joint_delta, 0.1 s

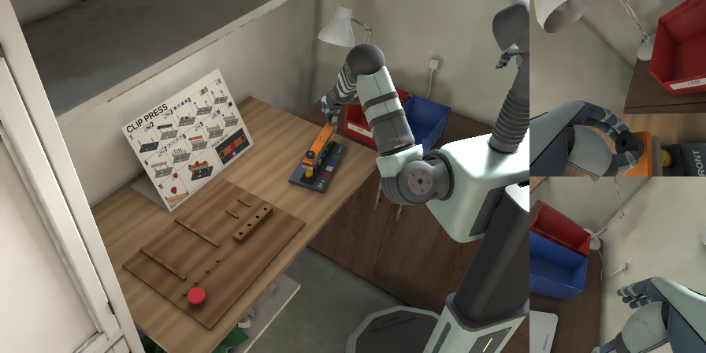R joints 171 67 44 117 79 -12 -45, 428 -350 317, 0 0 -100, 100 0 0, 81, tips 13 -10 103, 18 89 104, 3 90 105, -11 90 102. L joints 136 7 13 100 10 3 -8, 597 160 141, 4 -3 -100, -100 8 -4, 21, tips 12 -23 104, 20 -57 105, 4 -56 105, -9 -36 47. Torso joints 754. Base. Camera -574 757 1091, 70 -21 -69, -30 -96 0

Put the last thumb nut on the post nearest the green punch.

L497500499501499503499485t502481493i498513496m501509496r500500500 B500500500
